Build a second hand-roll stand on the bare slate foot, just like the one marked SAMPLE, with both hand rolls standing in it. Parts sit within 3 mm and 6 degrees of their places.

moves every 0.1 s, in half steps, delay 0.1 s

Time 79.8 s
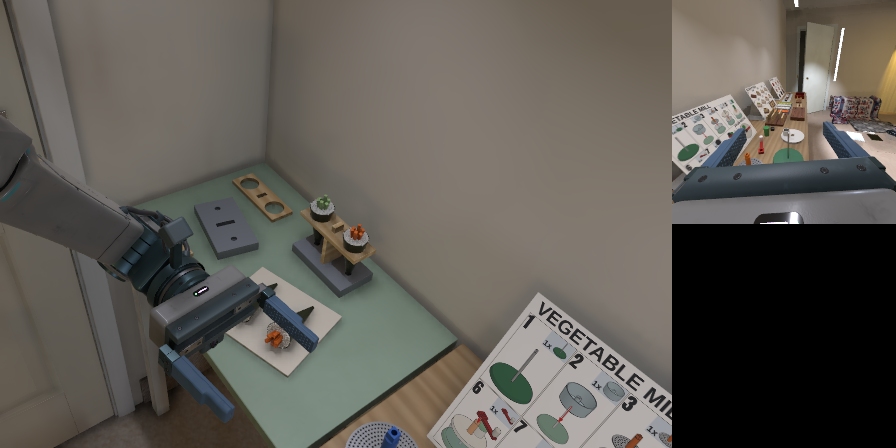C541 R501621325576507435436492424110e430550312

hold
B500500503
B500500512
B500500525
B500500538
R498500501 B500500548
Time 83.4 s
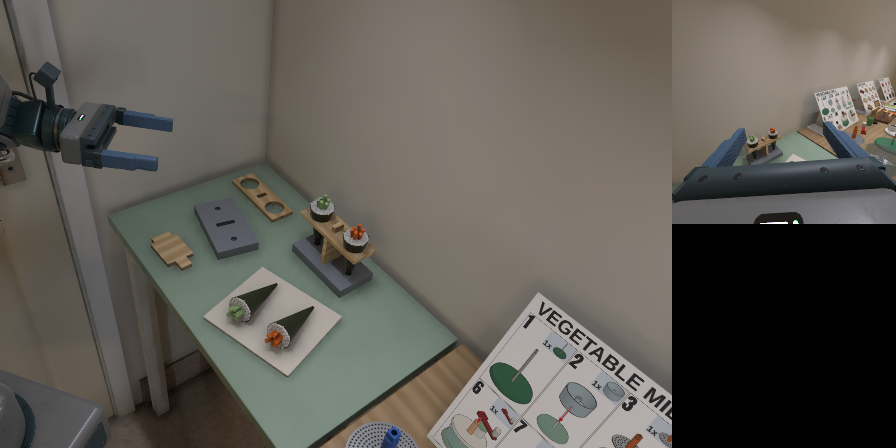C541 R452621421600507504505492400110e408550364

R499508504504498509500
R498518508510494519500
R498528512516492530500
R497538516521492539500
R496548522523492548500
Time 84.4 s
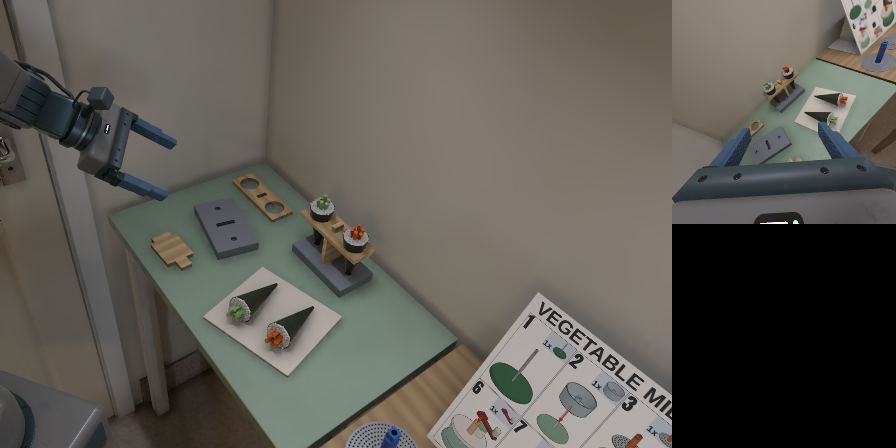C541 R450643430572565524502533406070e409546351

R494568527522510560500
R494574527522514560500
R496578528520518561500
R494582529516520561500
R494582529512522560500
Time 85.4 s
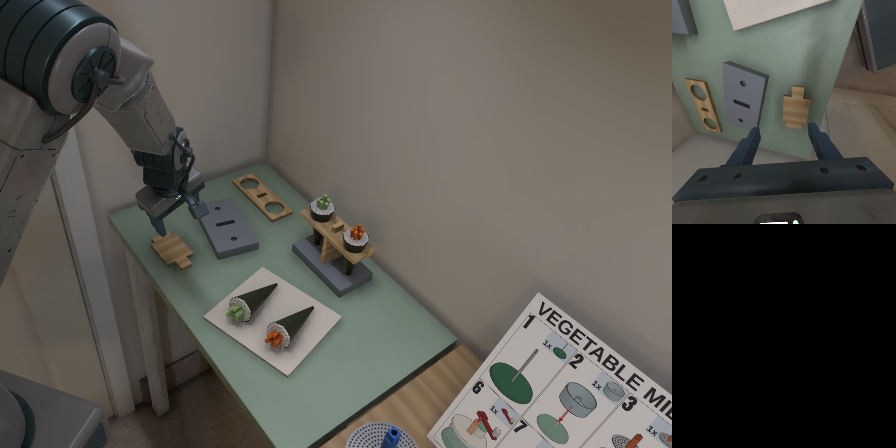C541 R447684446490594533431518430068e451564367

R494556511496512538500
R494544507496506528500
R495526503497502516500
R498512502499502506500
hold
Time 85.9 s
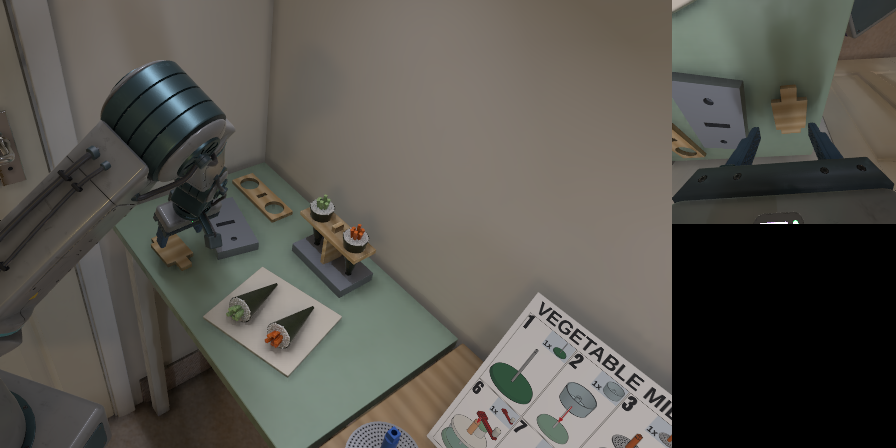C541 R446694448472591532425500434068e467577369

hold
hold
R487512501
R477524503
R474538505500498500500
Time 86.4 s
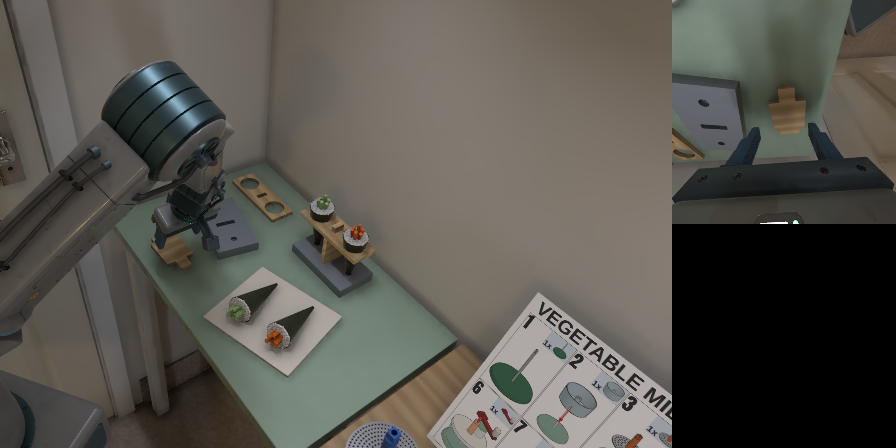C541 R443697448472591532425500434068e466578371

R481544504
R489538504
R495526503
R500512500
hold
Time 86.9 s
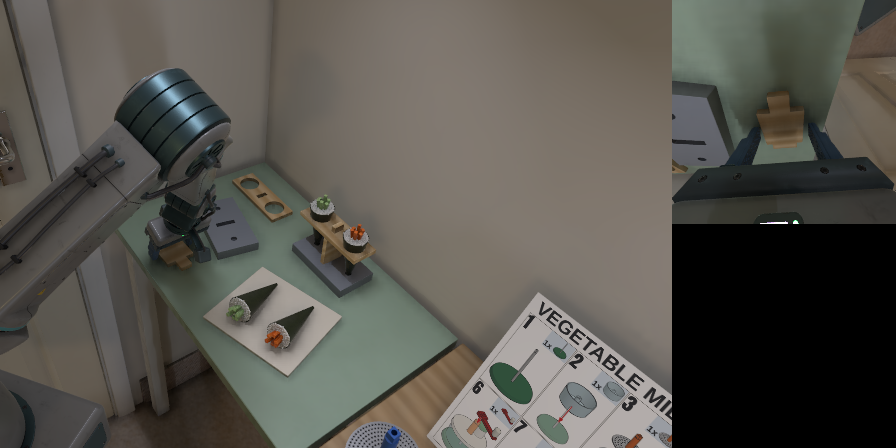C541 R441705449472591532425500434068e467583376

R500500500
R500500500500500500480
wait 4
R500500500
hold
hold
R496486497497512504500
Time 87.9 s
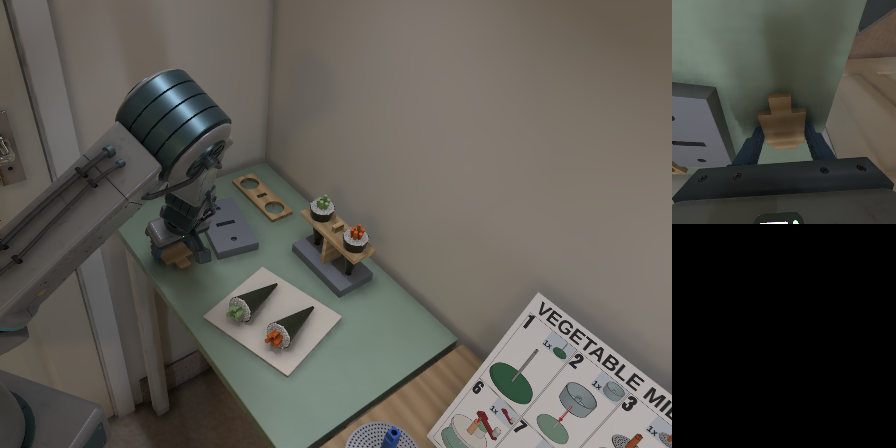C541 R441705449472591532425500434057e467583376

R493474493494528507500
R488466487491544512500
R487468485488558518500
R484474487485568521500
R482478488485574523500
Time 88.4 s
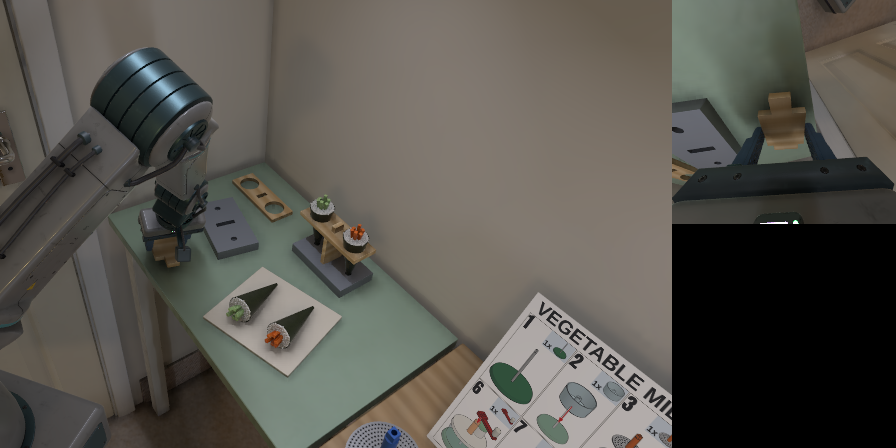C541 R438697446475590535405485473057e460574374

R481482492486576526500
R483482494488576528500
R486482499488576530500
R487482505489576532500
R488482510489576532500
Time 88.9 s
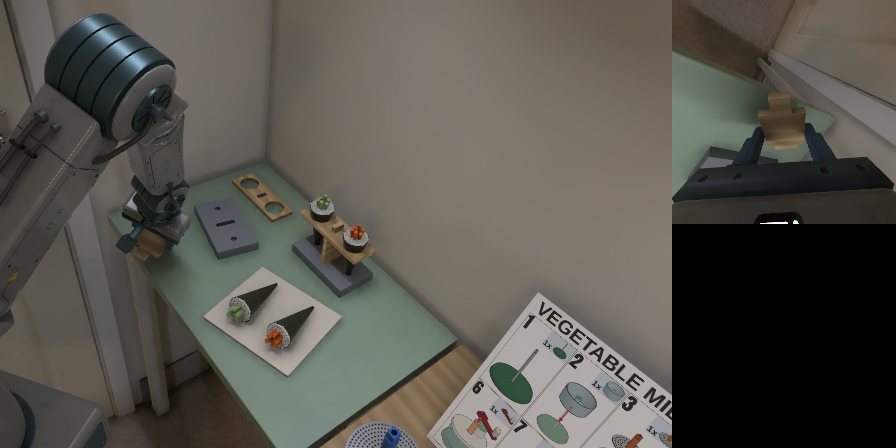C541 R434693445479589541419461543057e453568372

R494480511489574534500
R497478514490574537500
R501478516490574537500
R507480518490572539500
R510480519491572541500
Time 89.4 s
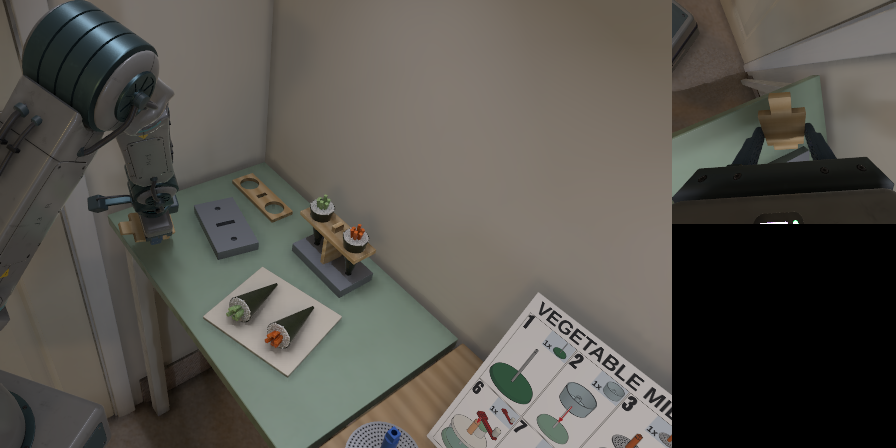C541 R433688449480587546474450583057e450565371

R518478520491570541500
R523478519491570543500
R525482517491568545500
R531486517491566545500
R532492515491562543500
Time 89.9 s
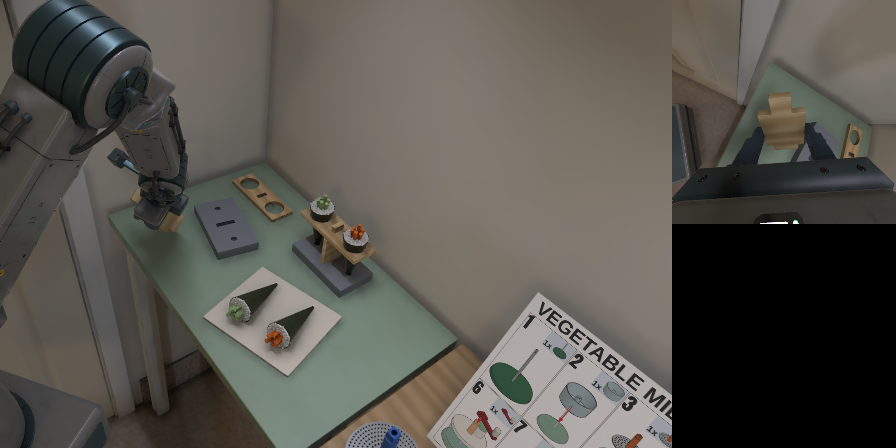C541 R439683453478583552548463579057e449565370

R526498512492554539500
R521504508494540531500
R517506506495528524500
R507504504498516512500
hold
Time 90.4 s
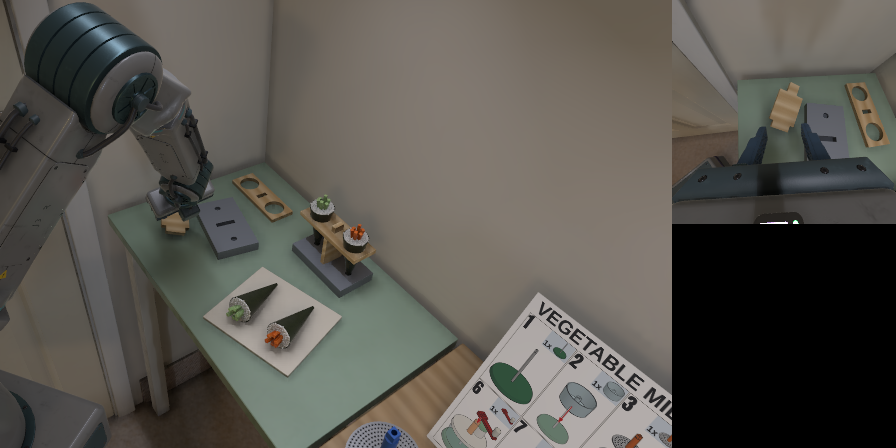C541 R445683456476579556583487554048e452566371

hold
R497494504496502499503
R494488507492506498530
R485492513486510497500
R482504519482516496500
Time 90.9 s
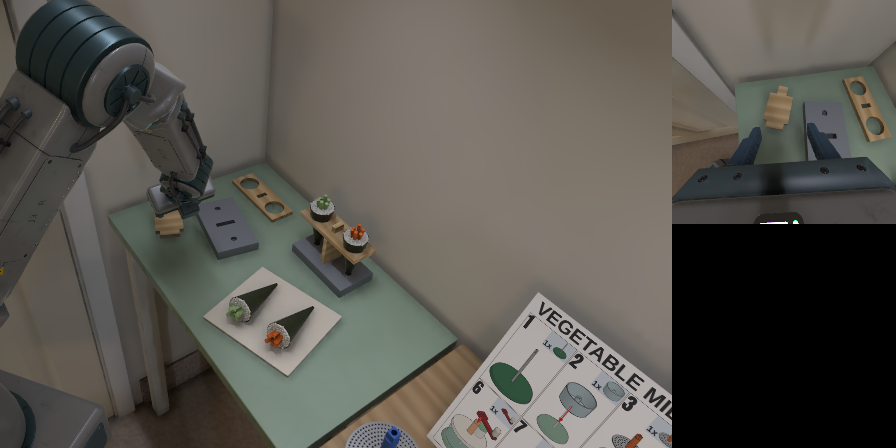C541 R444682457479582553586489550078e444564374

R478516526478518496500
R476522528476520497500
R474528527474522499500
R479534524474522499500
R484540517478518497500
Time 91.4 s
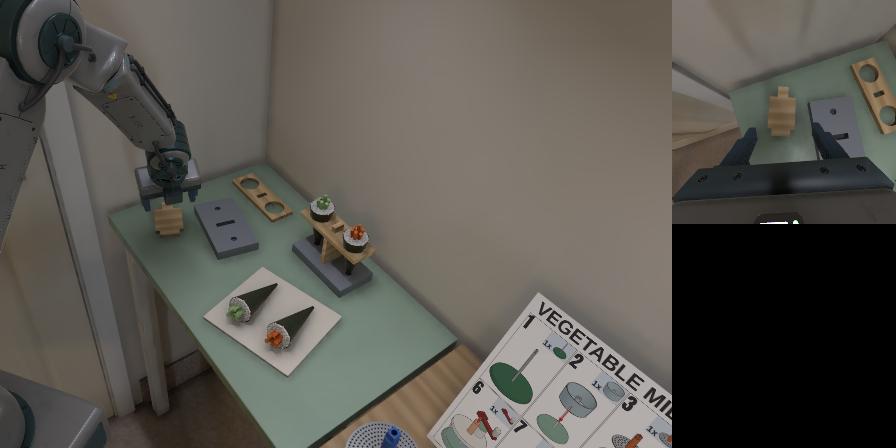C541 R438688464489593536594498535078e421567390

R492542511484514499500
R497528504492508500500
R500512502498504502500
hold
hold
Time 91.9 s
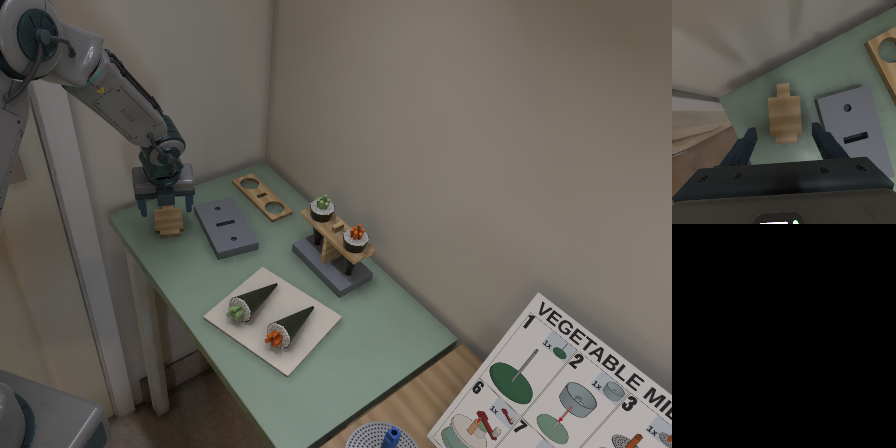C541 R437694466491595530596500528078e417572397

hold
R502516498500502500500
R502534500
R502546502500502500500
R502546502500502500500
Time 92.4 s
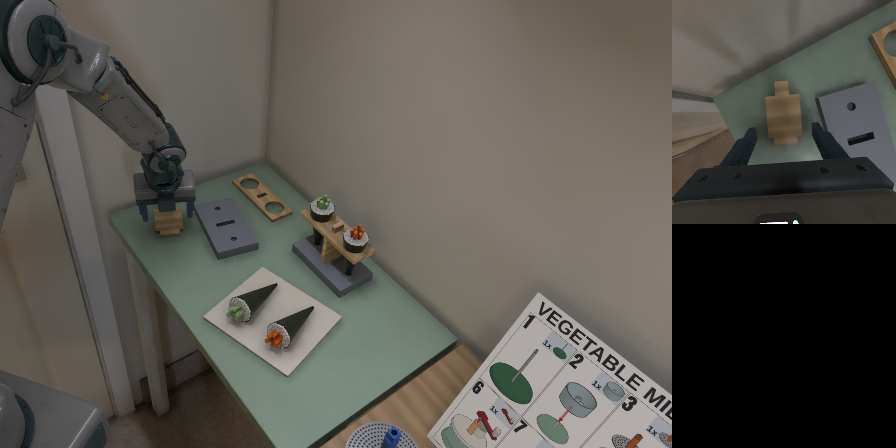C541 R437701466491595530596500527078e419575399

R502536500
R500524500
R498510502
hold
R500500500
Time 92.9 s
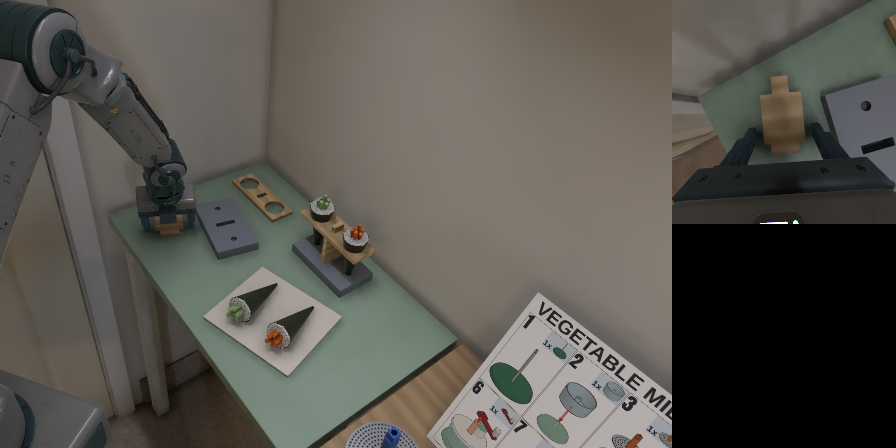C541 R437706466492595530596500527078e421578402

R500500500500500500470
hold
hold
hold
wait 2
R503482495500500498500
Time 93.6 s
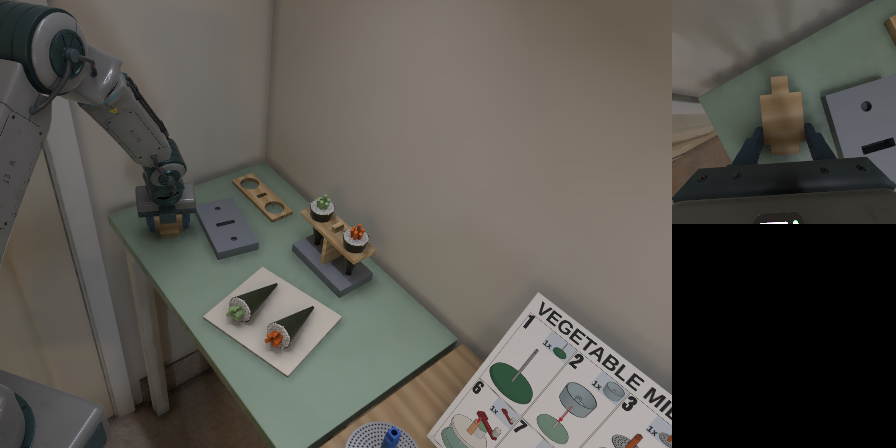C541 R437706466492595530596500527057e421578402

R507464487501498494500
R518456463502492488500
R529460439503486484500
R542470415503482484500
R545484399500476488500
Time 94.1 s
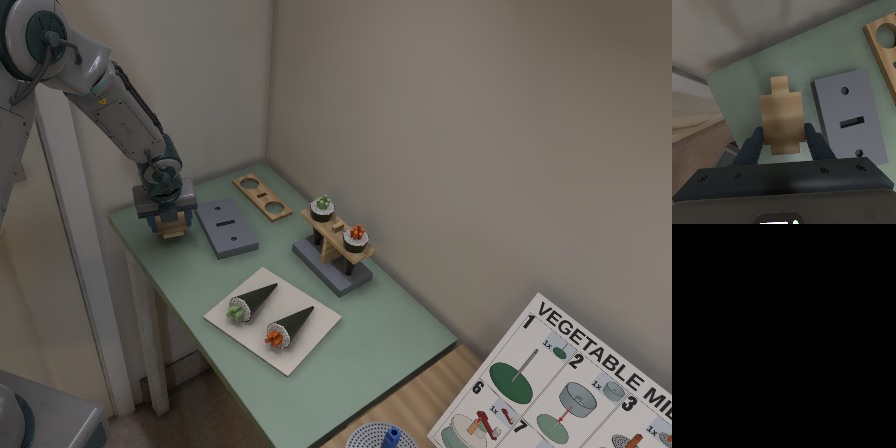C541 R443696454499595532593489535057e422568391

R549498392496472497500
R549510394495470505500
R542524407494470511500
R530534425493472515500
R518538453495480515500
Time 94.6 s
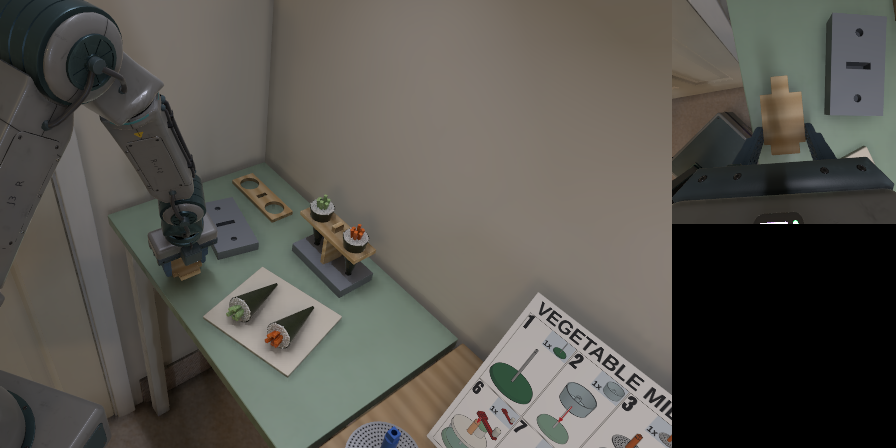C541 R454700428487596526581495559057e443566377

R509536475496488511500
R504524493497494505500
R500512498
hold
R500500500500500500521
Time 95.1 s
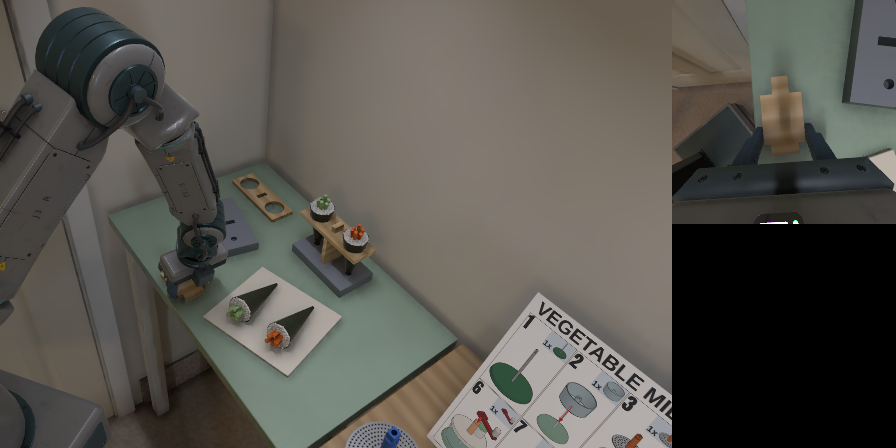C541 R455705425480595524577500564057e450570378

hold
hold
hold
hold
hold
R500482498498500498500
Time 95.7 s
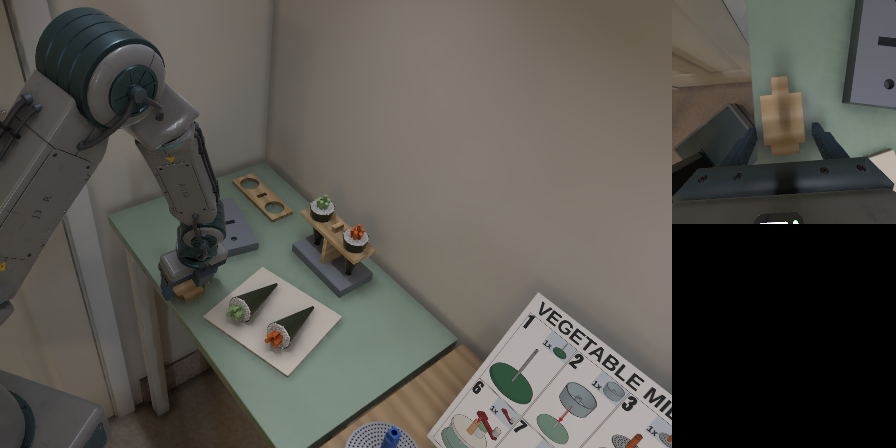C541 R455705425480595523577500564078e450570378

R500464498495500493500
R498450500490500490500
R498448502485500485500
R495458505479500481500
R490470510474502476500
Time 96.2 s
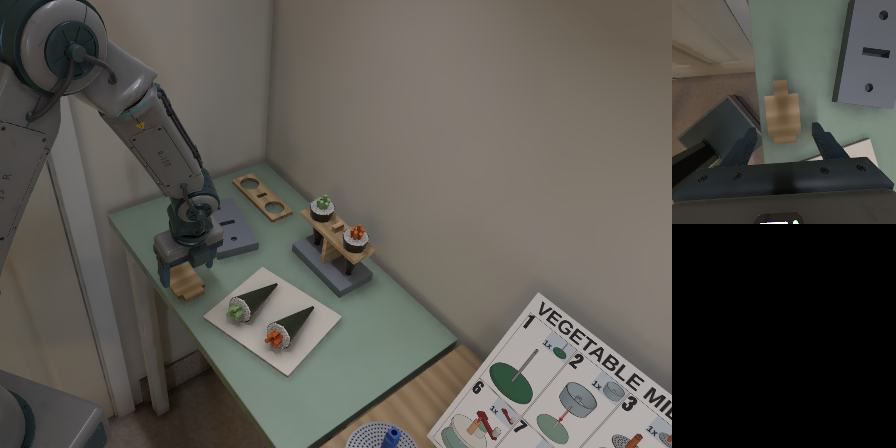C541 R454694425491599513577499564078e430562380

R489476516471502474500
R486480518467500473500e403516545
R489494514465500472500e414530552
R492508509467500473500
R497518505474500478500
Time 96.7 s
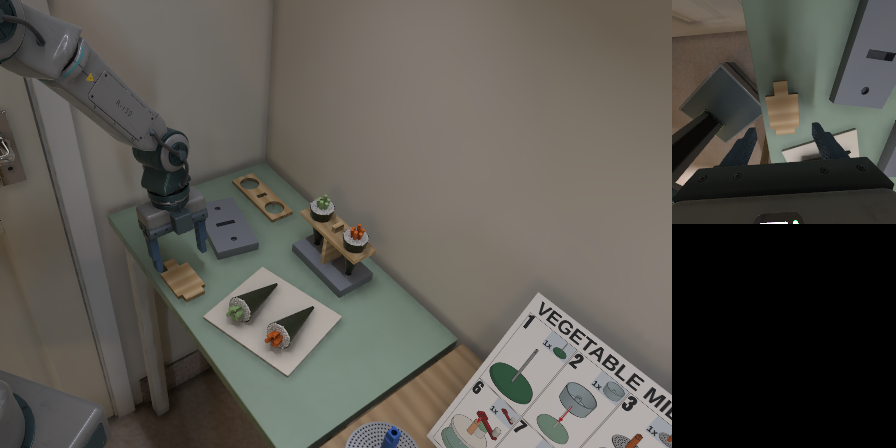C541 R451691429514598484577499564078e407567393

R500522502480500486500
R502516498489500494500
R500508498
hold
hold
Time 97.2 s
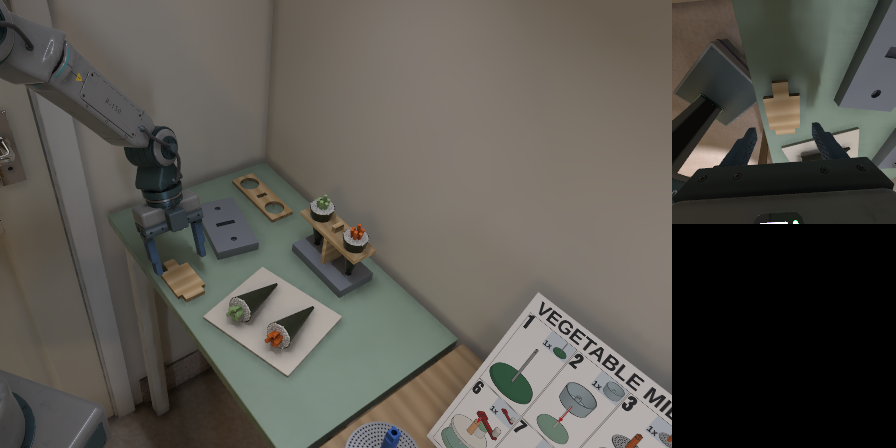C541 R452694429520595476577500564078e402573398

R500500500498500500500
R500500500
hold
hold
R502514498
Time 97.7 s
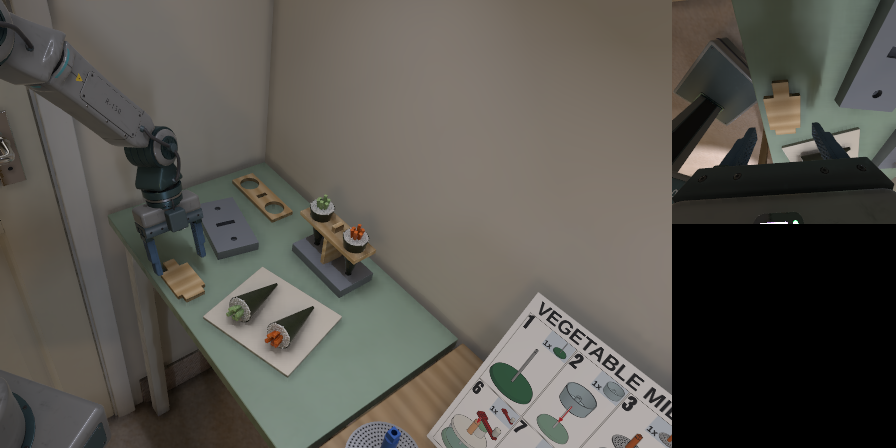C541 R452694429521594475577500564078e402573398

R505530495502498500500
R505542495
R503544495500500500500
R501536496
R500522500
